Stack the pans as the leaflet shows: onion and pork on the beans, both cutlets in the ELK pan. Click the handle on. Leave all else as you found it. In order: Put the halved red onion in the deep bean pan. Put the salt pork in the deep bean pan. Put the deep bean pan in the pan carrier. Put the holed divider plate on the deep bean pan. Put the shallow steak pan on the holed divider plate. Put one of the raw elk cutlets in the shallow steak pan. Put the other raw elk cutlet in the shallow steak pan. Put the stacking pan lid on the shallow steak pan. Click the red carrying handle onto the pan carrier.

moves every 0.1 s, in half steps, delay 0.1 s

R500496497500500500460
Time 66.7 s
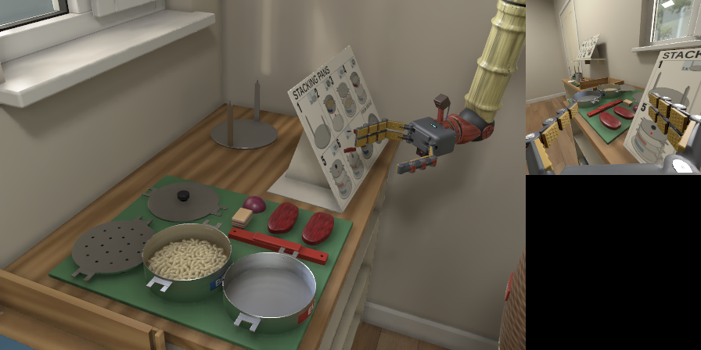C530 R565618472410507458458498591132e635510480

R499492496499500496460
R497486492499502488460
R492484489499504478500
R487488485498504470500
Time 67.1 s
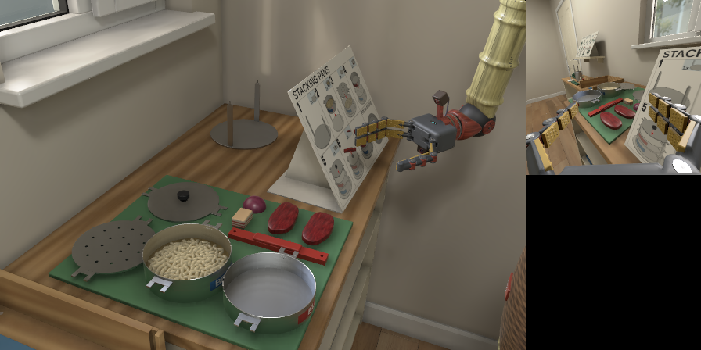C530 R564616472410514459459503591131e635504476

R483496480496506463460
R481500479496508463460
R481502479495508465460
R482504481496508466460
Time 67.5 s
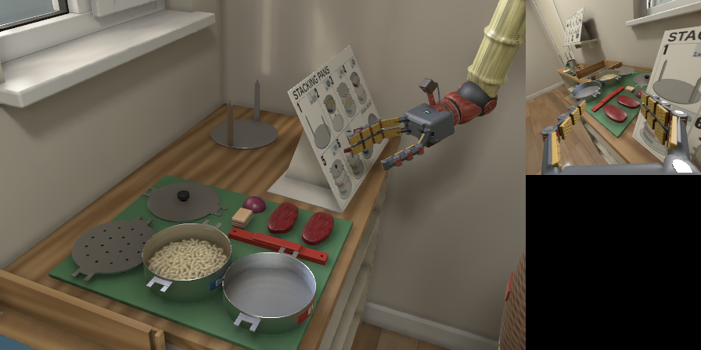C530 R559617468415536463466517593099e632491464

R483504483497510468468
R483504483500514468500
R483504480500514468500
R483504480499516471500
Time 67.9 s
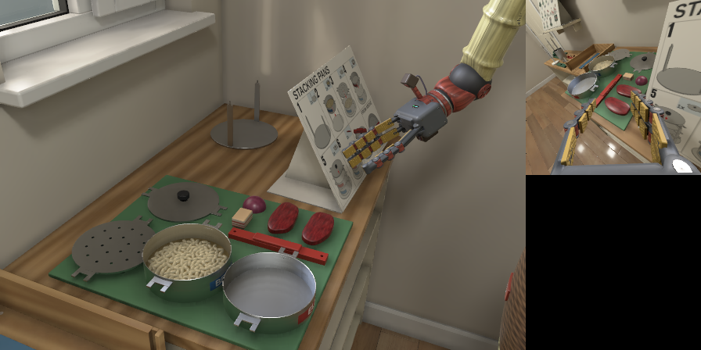C530 R555618464423555469480525595067e630482452

R483504480499518471500
R482504481500518473500
R482504481500518476500
R482504481501522477500
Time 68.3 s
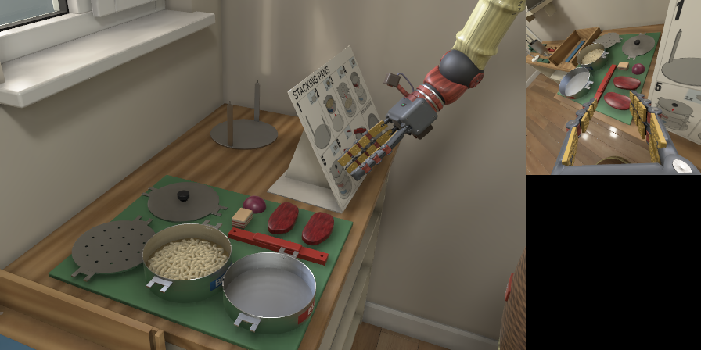C530 R552620461431569477497528596067e628477444

R482504481503524476500
R483504480504524478500
R482504481503526480500
R481504479504528482500
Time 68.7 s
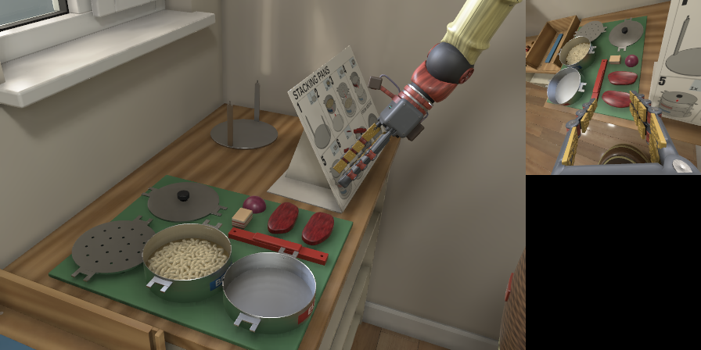C530 R548622457441580490519525595067e625473433

R479504481506530484500
R478504479505530487500
R481504479506532488500
R482504481509534489500
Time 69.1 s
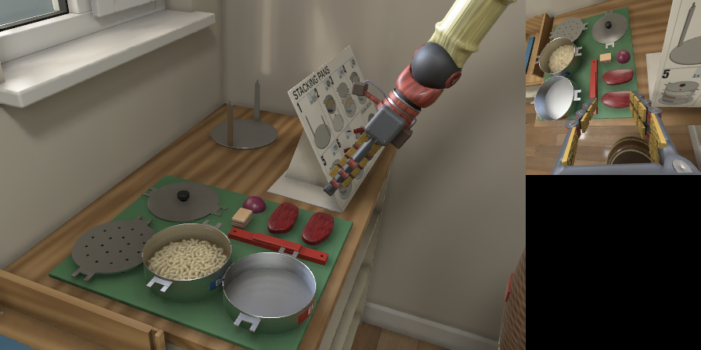C530 R543624452451587506542518589067e622472424

R482502481509534491500
R485504479508530494500
R483506480509530496500
R482508481512532499500
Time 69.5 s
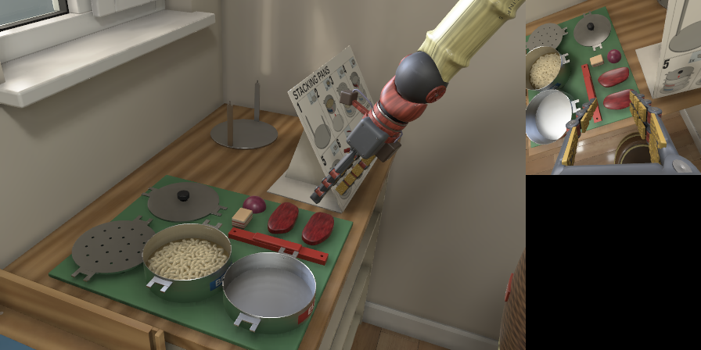C530 R538625448460589523564509577067e626478413

R482510481513534501500
R485514486513534501500e478544479
R487516489513532501500
R494514495511524502500
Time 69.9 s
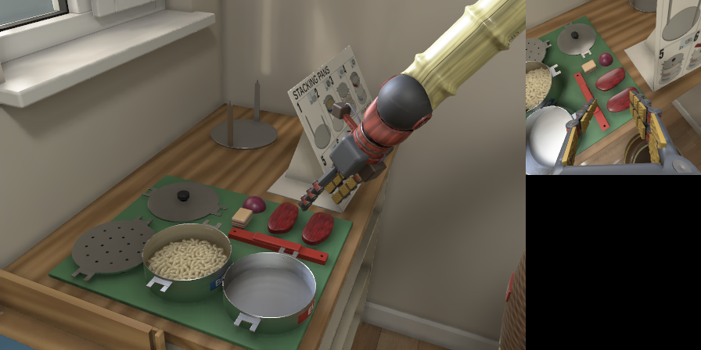C530 R534629444470586542583501556067e625493405

R500506497507514503500
R504500499504506502500
hold
hold
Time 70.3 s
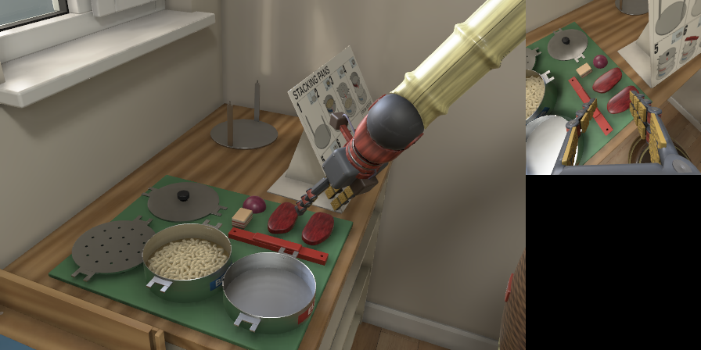C530 R534631444473583548587500550067e624495404

hold
hold
R503496500
R506494501
hold
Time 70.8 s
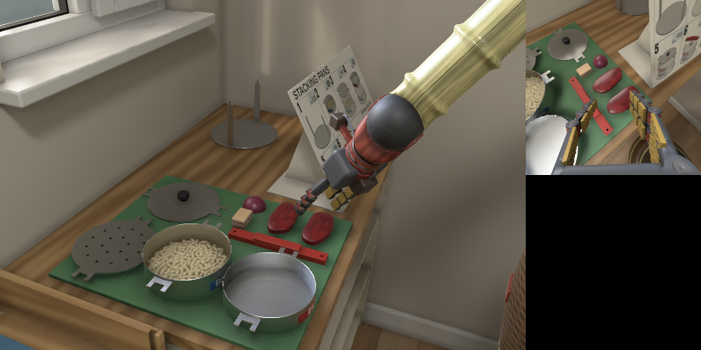C530 R534631444473583548586500550067e624496404

hold
R503496500
hold
hold
B505499500
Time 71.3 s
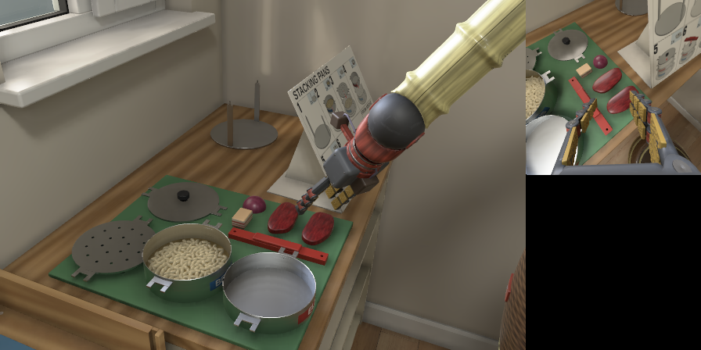C530 R534630444472583548586500550067e625495404

B513497500
B521495500
B528494500
B533493500
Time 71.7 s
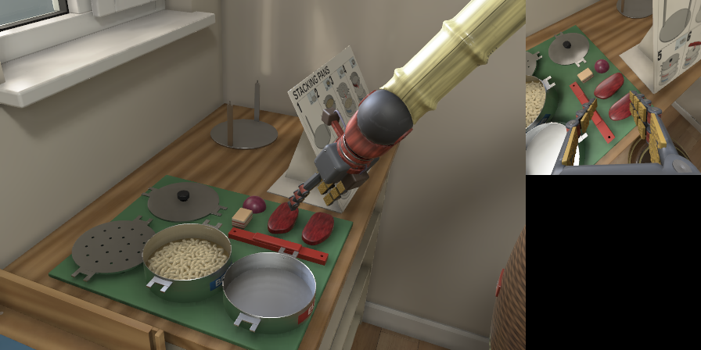C530 R528630450472583548586500550067e618495410

B538492500
B540491500
R503496500 B541491500
B539491500
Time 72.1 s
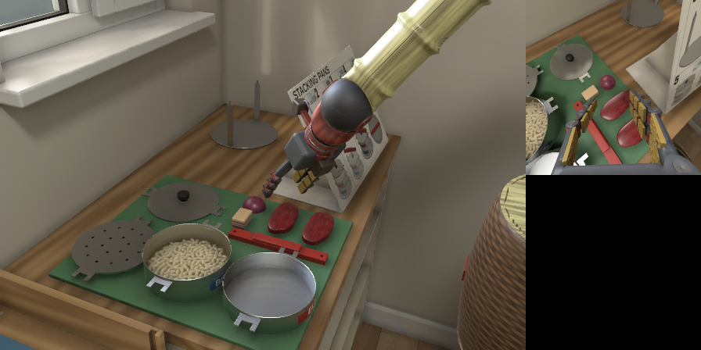C530 R516630460473584548586500550067e609495418

B536492500
B531493500
B525495500
B517496500
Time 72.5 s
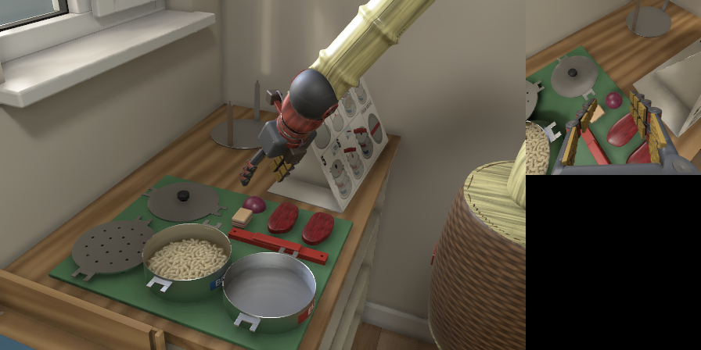C530 R504630471473584548586500550067e596495431

B508498500
hold
hold
hold
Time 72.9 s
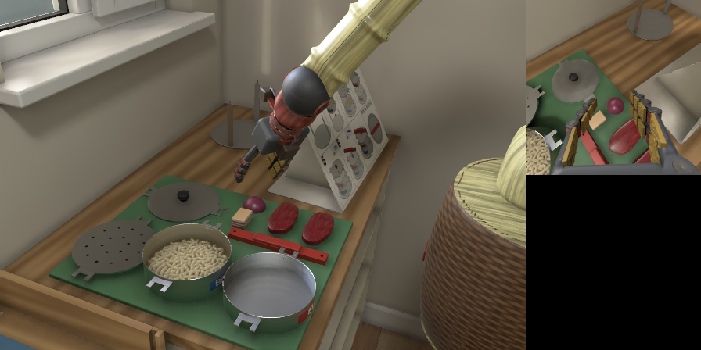C530 R503630472472583548586500550067e594495432

hold
hold
hold
hold
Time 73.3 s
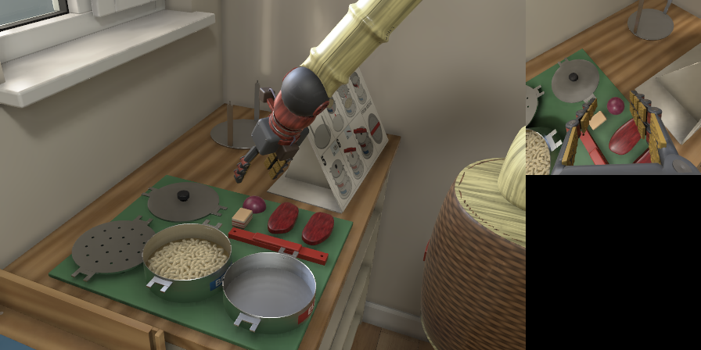C530 R503630472473584548586500550067e594495432

R503514505
R503536510
R502548513
R502548513
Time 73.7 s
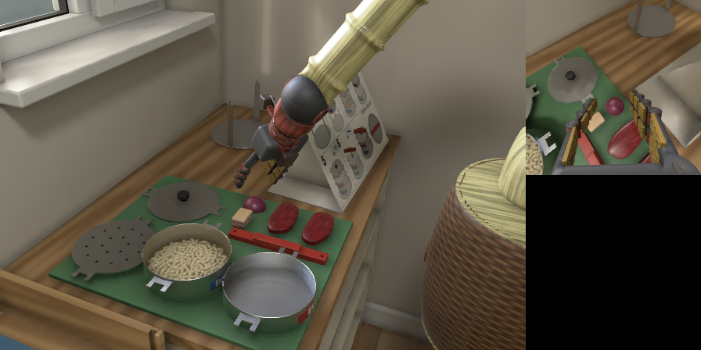C530 R503636474473584548586499550067e592498433

R504548509
R503544505500500503476
R504534502
R503522500
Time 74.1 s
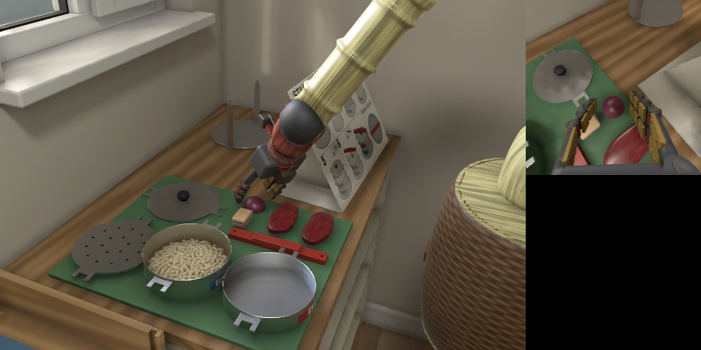C530 R503647475473584548587500550067e587505434

R503510500
hold
hold
hold
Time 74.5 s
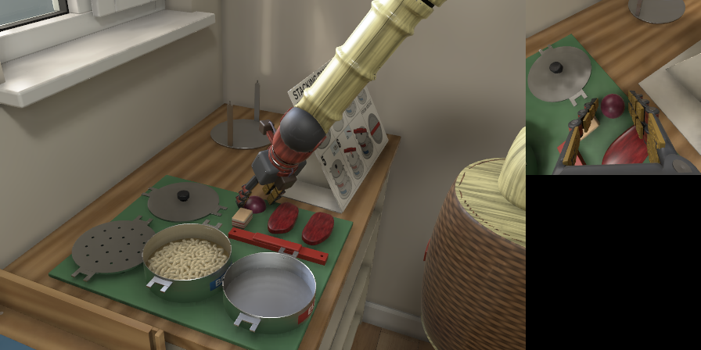C530 R503649475472583548586500550059e586508434

R500498500
hold
hold
R502480499500500500494
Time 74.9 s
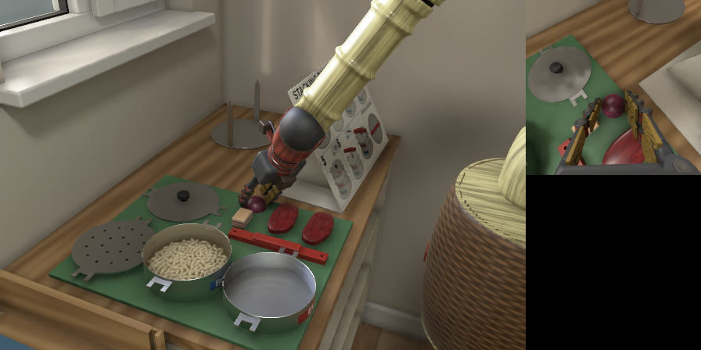C530 R503649475472583548587500550048e586508434

R498458494
R489434481
R477426465
R464436445
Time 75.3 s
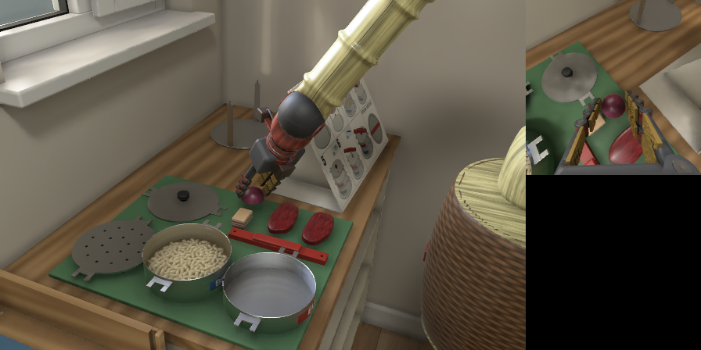C530 R501639472472583548586500550048e588502433

R453456430
R445472422
R443484420
R443488420
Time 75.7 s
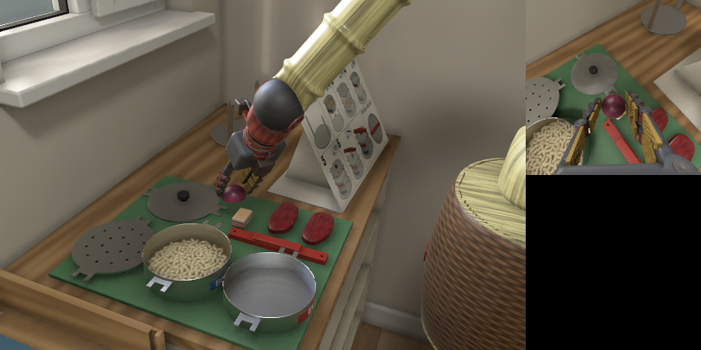C530 R490631457473583548587499550048e584498427

R443488420
R445488419
R446490420
R446492423
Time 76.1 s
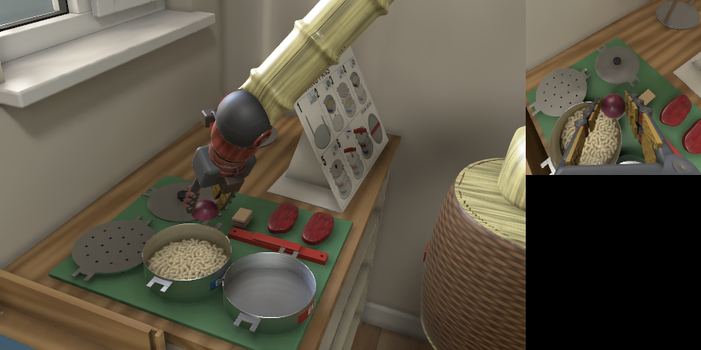C530 R477629440473583548587499550048e575500420

R450496430
R467506450
R483514473
R497510492
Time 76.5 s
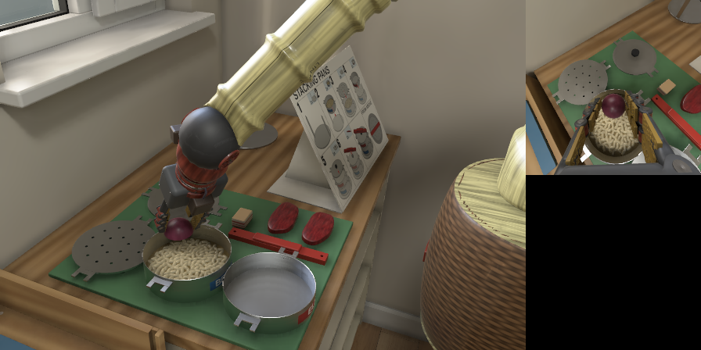C530 R468631426473583548587499550048e567505413

R502500499
R503496500498500501500
hold
hold
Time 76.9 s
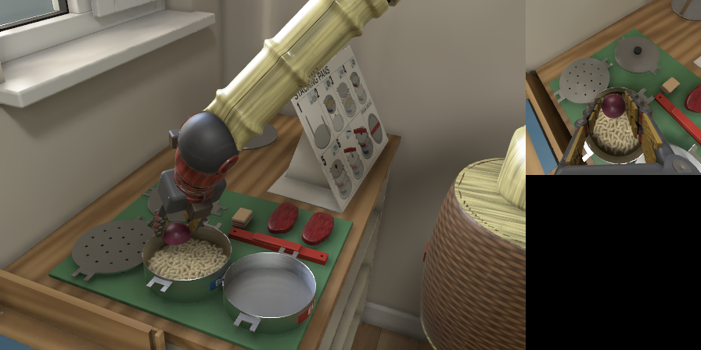C530 R467632426472583548587500550048e566506412

R503512500
R504528502
R502538503
R501536502
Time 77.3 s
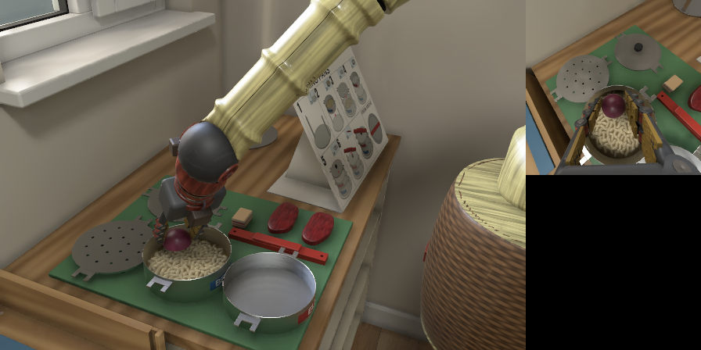C530 R467636426473584548587500550048e564508412

R503528500
R504518499
R503506500
hold
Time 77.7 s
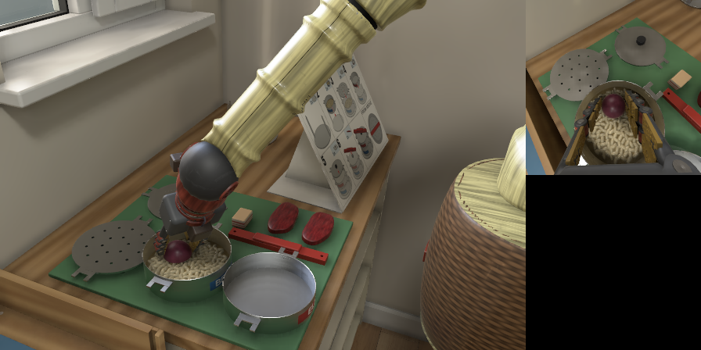C530 R467643426473583548587500550048e562512411

hold
hold
R503496500500500500512
R503494500
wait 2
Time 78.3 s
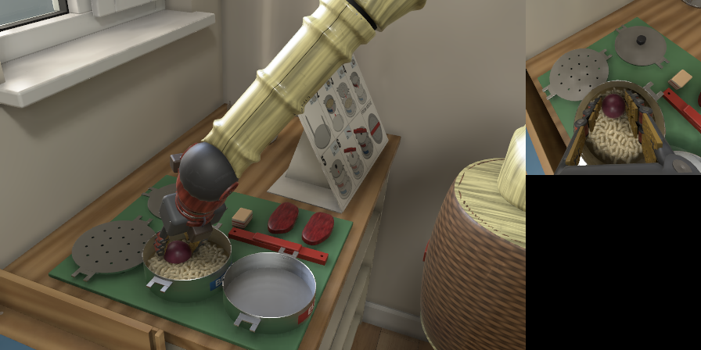C530 R467643426473583548587500550049e562513411

hold
hold
hold
R507474503498504501500
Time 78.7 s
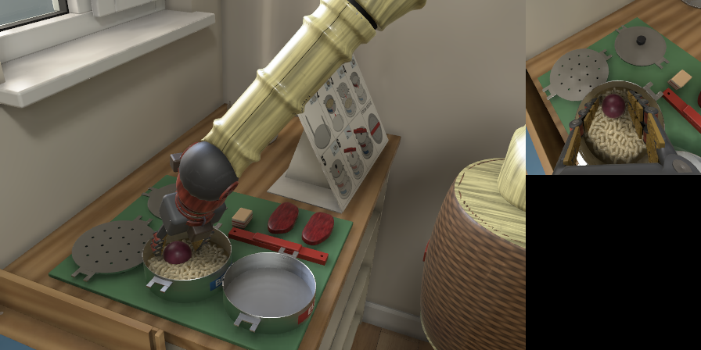C530 R467642426473583548587500550060e562512411

R510454507498510501485
R521442522500522500500
R534448537502532499500
R542458549500536500500
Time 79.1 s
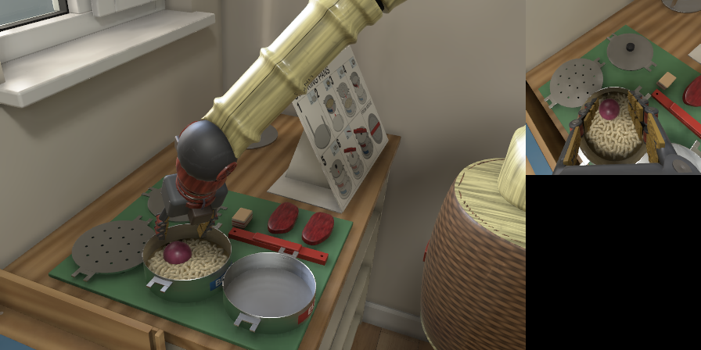C530 R470634429478584550592500540060e564508412

R548472557500538500500
R550482560500538500500
R553486561502538499500
R556492561500538497500
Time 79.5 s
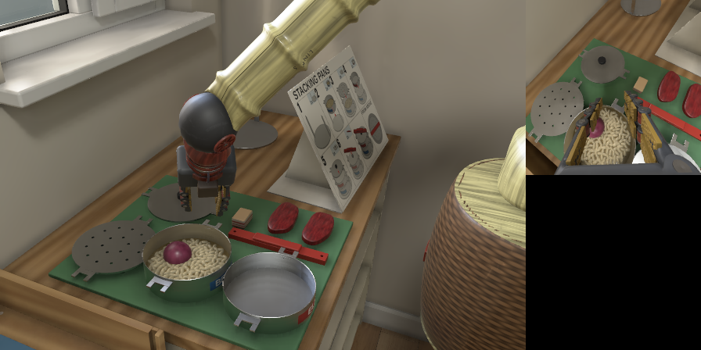C530 R481629443494584554600501510045e567503418

R553496561500538500500
R550506560500538500500
R549518556502538499500
R540536543502538499500
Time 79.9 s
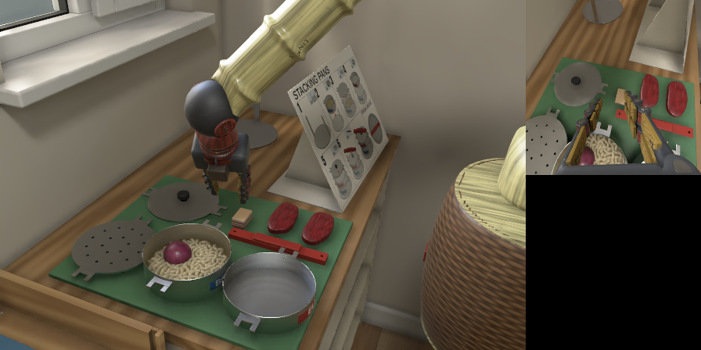C530 R491630454508584554599501485045e567503422

R529548531500534500500
R516544516500526500500
R507530507500518500500
R504514502500508500500
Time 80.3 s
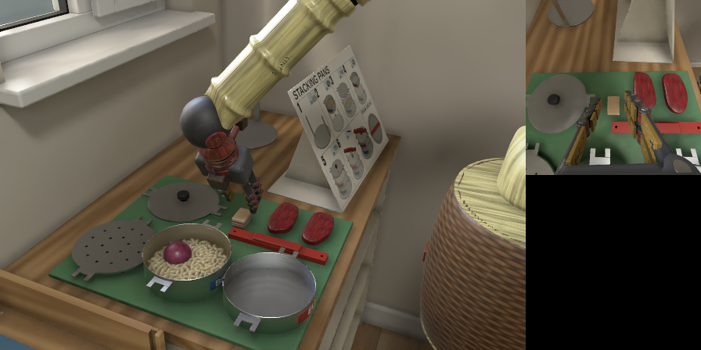C530 R496639459520584551593500463045e561509426

R506502501500502500500
Re500520500
hold
hold
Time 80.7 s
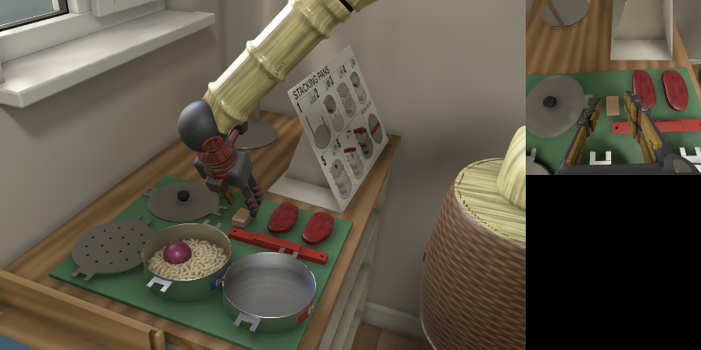C530 R496641459522584551592500461045e559511426

hold
R501516504
R502532506500500500478
R503534505
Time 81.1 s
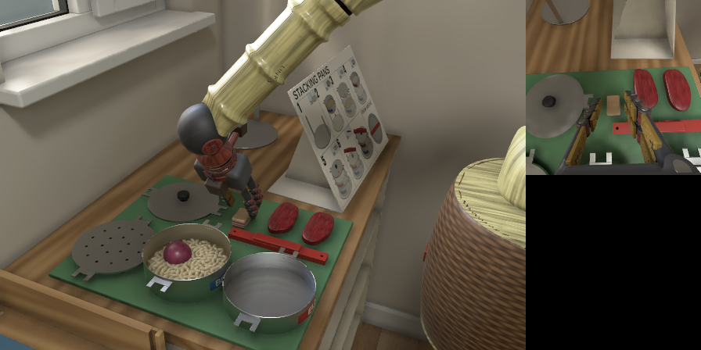C530 R496643460522583551592500461045e559512426

R501522502
R503508500
hold
R503496500
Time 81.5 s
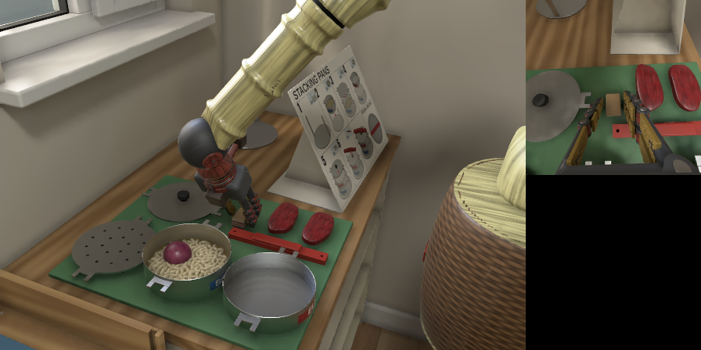C530 R496648460522583551592500461035e557516427

hold
hold
hold
hold
R502476499500500500493
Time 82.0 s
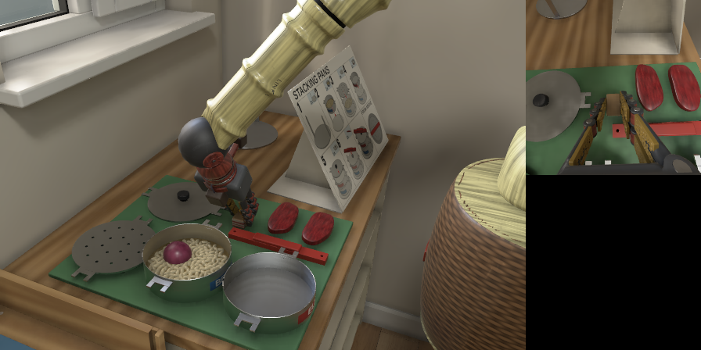C530 R496648460522583551592500461028e557516427

R501450494500498500504
R493422480500490500500
R486414463500482500500
R474424440500478500500
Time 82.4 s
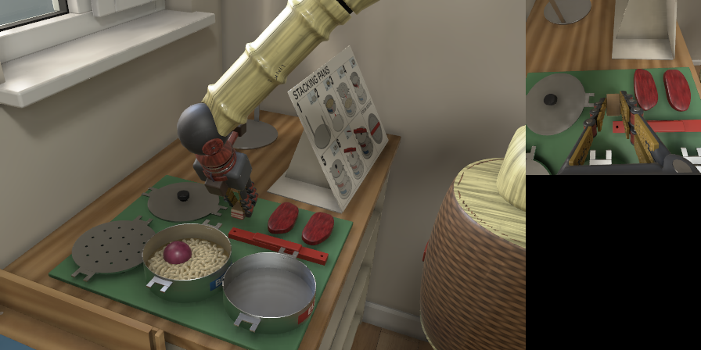C530 R495639458520584551593500464028e560510425

R465446419500476500500
R455470409502474499500
R455488405500474500500
R456498404500474500500
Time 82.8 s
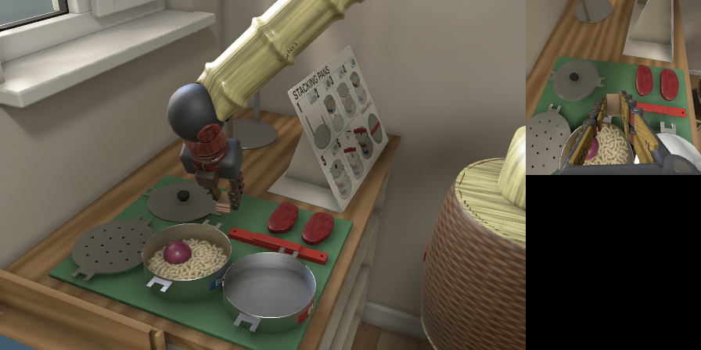C530 R487627442510583555598500482027e563505417

R456502404498472501500
R457506405498474501500
R460508413498476501500
R472516439498480501500
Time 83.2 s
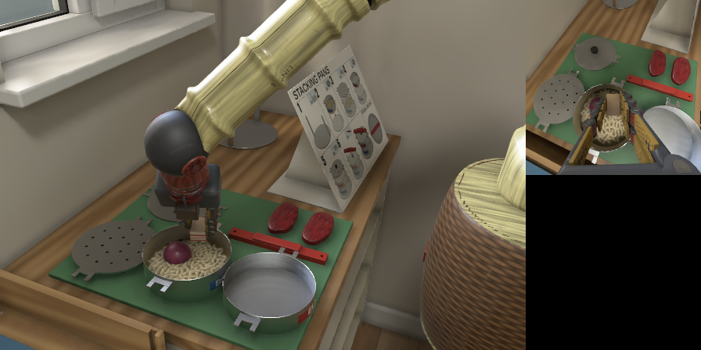C530 R475629418499583556600500503027e559510405

R487520468498486501500
R496512491
R500500497
R503496500
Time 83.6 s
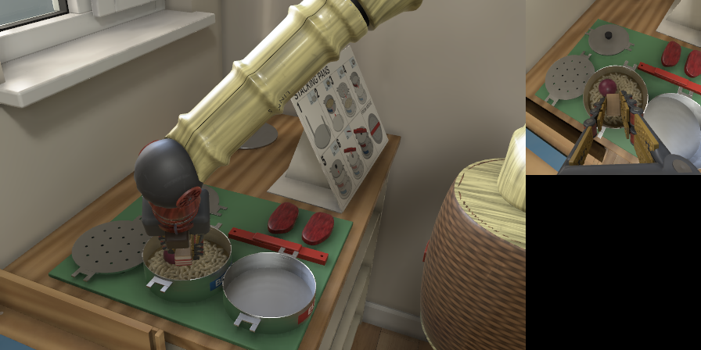C530 R472632412494583555599500511027e558512402

hold
hold
R498512501
R497528502
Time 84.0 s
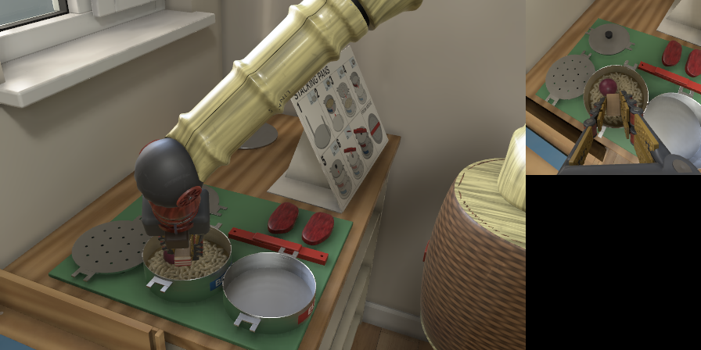C530 R472633412494583555599500511027e558512402

R498538501
R500536500
R503530500
R503518500
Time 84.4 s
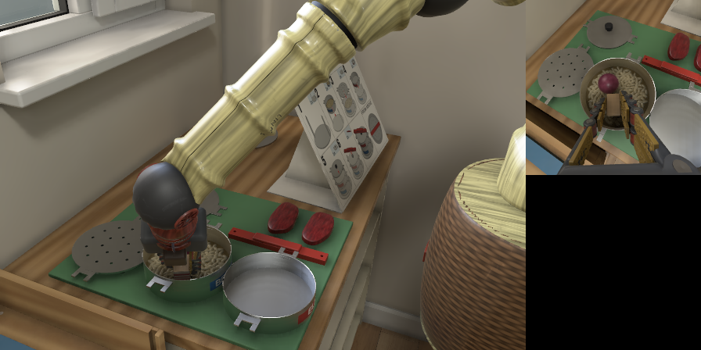C530 R471641412494583555599500511027e555517401

R504506502
R504504502
Re504524502
hold
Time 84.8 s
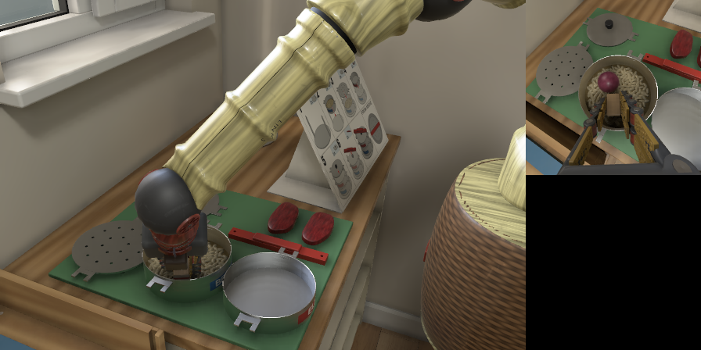C530 R471642412494583555599500511027e554519401

Re503518500
hold
hold
R504502502500498500510
hold
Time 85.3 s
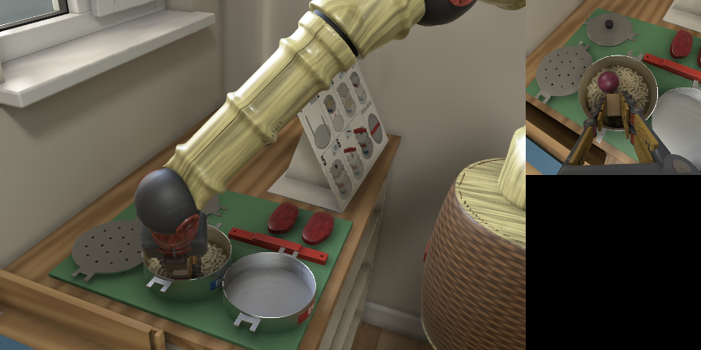C530 R471642412494583555599500511027e555520401

hold
hold
hold
hold
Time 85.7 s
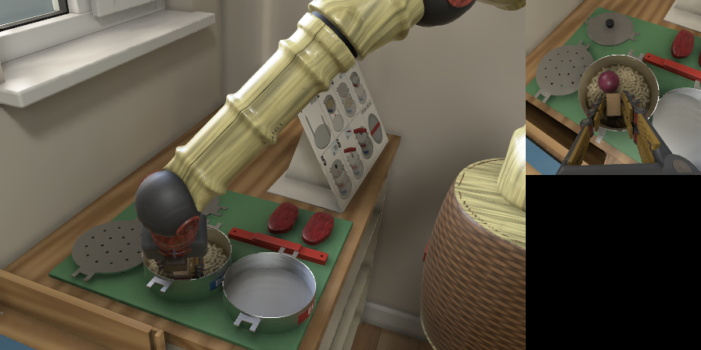C530 R471643412493583555599500512037e555520401

hold
hold
R509472506498498501500
R518450512497492500490
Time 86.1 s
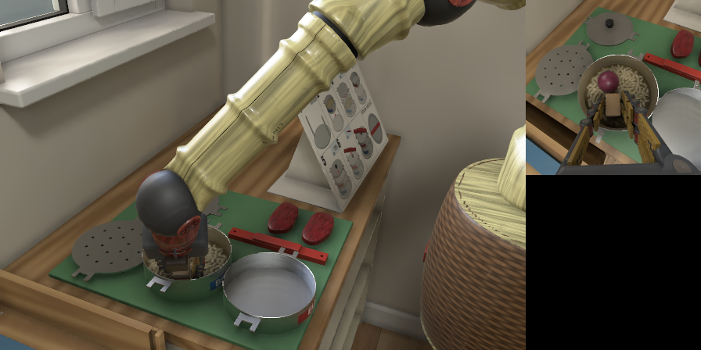C530 R471643412493583555599500512037e556518402

R541432527496484501500
R570436544494480499500
R585452555496478498500
R583474554498480497500
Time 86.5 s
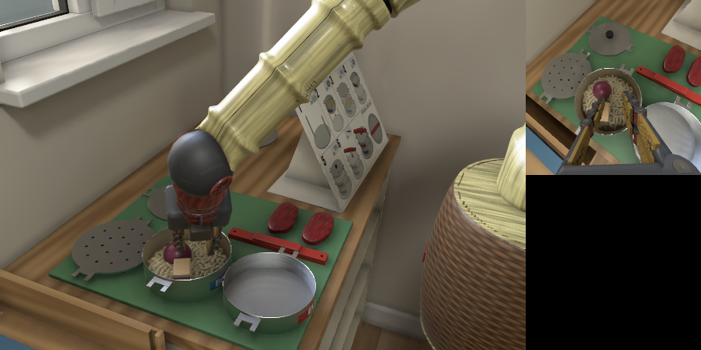C530 R479632417487585551597501523033e567506408

R555506537498484497500
R524526517498490497500
R508526504499496498500
R501508502500498500500
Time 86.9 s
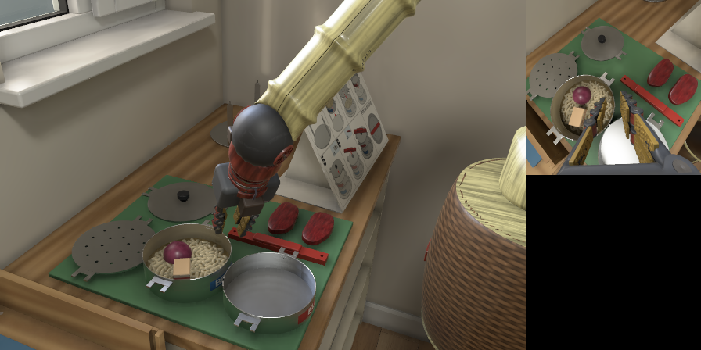C530 R492633425482587547594500535028e577499413

hold
hold
hold
hold
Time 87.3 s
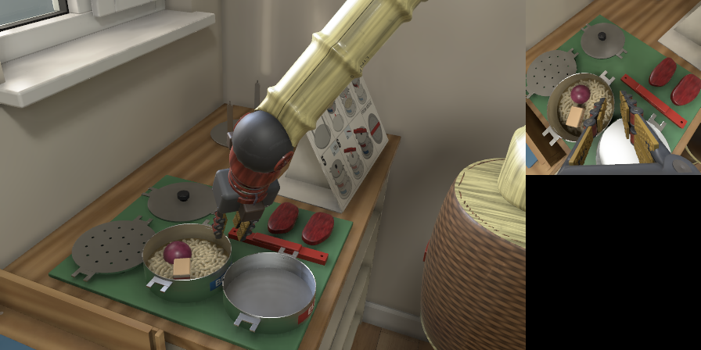C530 R492633426482587547593500536028e577499413

hold
R500512507
R499528513
R501538512
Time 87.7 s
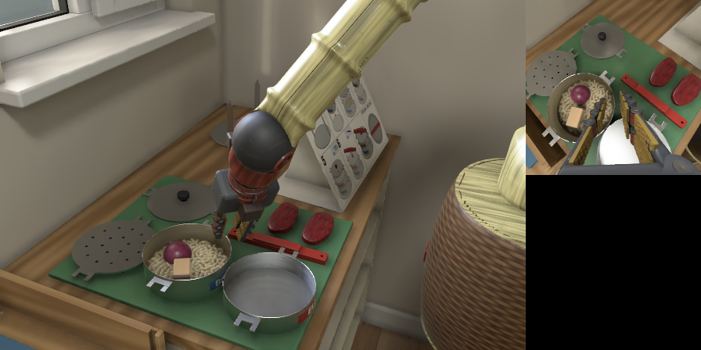C530 R491635426482587547593500536028e576501414

R502538503500500500472
R503530500
R502518499500500500500
R503506500
